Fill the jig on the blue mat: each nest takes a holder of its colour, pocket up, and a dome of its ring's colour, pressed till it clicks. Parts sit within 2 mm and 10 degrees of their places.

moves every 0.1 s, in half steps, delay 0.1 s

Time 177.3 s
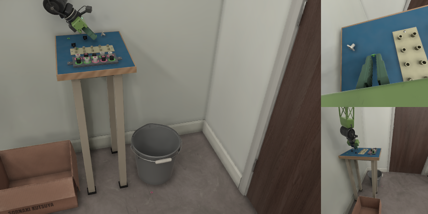C536 R429648591559577524537501407012e376495528

hold
R500504500
hold
hold
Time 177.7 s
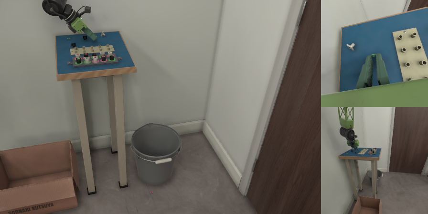C536 R429649590560576524537500407012e376496528

hold
R500502500
hold
hold
hold
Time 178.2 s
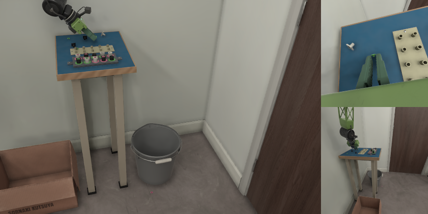C536 R429649591560576524537500407012e376496529

R498508499495500509500
R498514499492500519500
R500512500494500515500
R500508500
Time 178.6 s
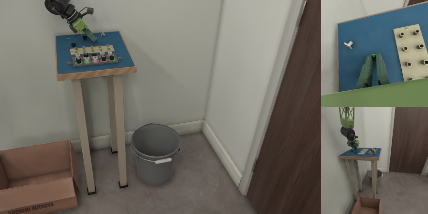C536 R429651591555580522537500407012e378496528

R498506499
R500504500500500500507
hold
R500500500
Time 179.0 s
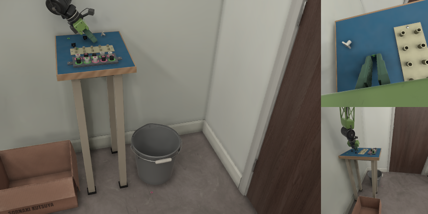C536 R429652590553582521537500407017e378497528

hold
hold
hold
hold
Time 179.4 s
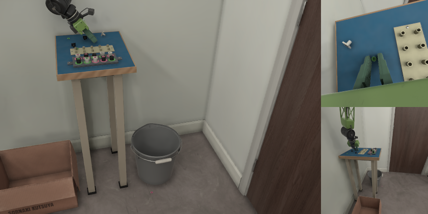C536 R429652590553582521537500407018e378497528

hold
R500488500
R500476500502500501500
R500480500506500508500
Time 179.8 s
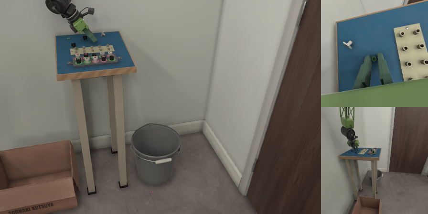C536 R429650591553582521537500407019e378496528

R499494502512498516500
R499500504516498524500
R495498503515500527500
R496500501514500531500
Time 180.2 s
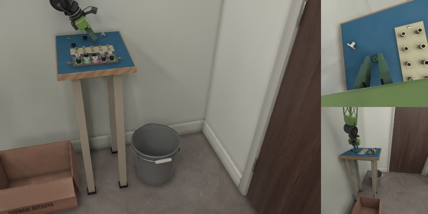C536 R428648591542586529537513408019e382491525

R496502501511500533500
R496500499507500533500
R494498500503500532500
R494498505501500523500
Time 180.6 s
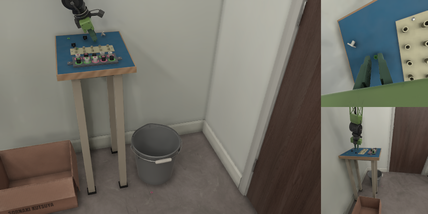C536 R427649591524591535532526409019e391489520

R496500505499500516500
R498502499497502512500
R501500496493502508500
R500500500493502508500
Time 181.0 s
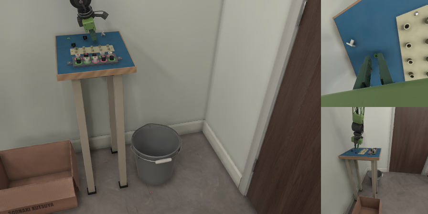C536 R427649591510593534527530409019e395489518

R500500500495502511500
R498500499492502514500
R496500499484502518500
R496502499476504516500
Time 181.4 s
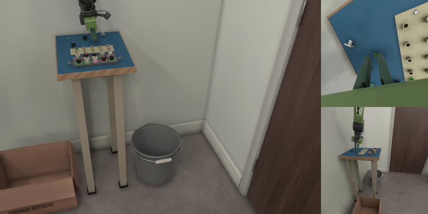C536 R426649591504595530524528407019e397490518

R499504498472504510500
R497502497472506502500
R499500496474506496500
R501500496480504496500
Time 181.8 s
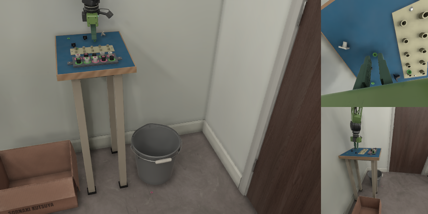C536 R426649590497600508518509402019e397495520

R502500499487502496500
R500500500493502496500
R498500499
R500502500500500500500
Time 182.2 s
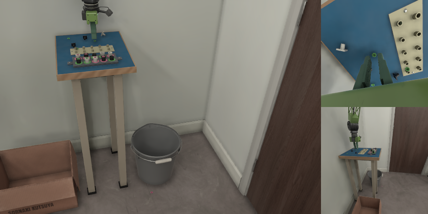C536 R426649590500600500516500401019e395498522

hold
hold
hold
hold
R500504500
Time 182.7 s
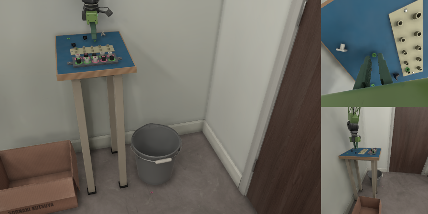C536 R426649590500600500516500401019e395498522

R500510500
R501514502
R501514502
R500512500
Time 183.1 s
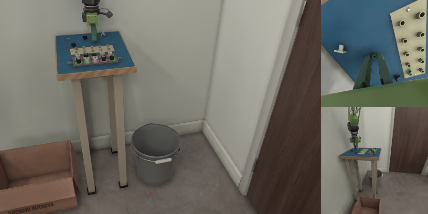C536 R426651590500600500516500401019e395499522

R500510500
R500506500
R500504500
R500502500500500500491
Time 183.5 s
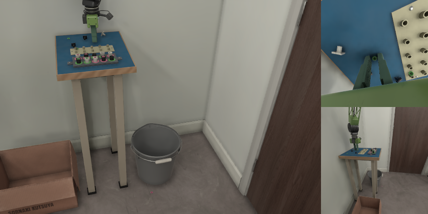C536 R426653590500600500516500401019e395501523

hold
hold
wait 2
R500490500
R501480498500502500500
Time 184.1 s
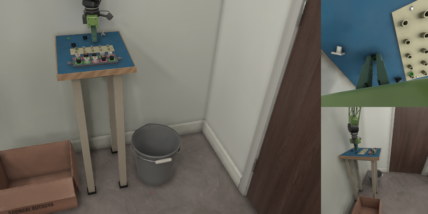C536 R426653590500600500516500401011e395501523

R503468488500510500500
R510460474500520500500
R519458451500526500500
R526464433500528500500
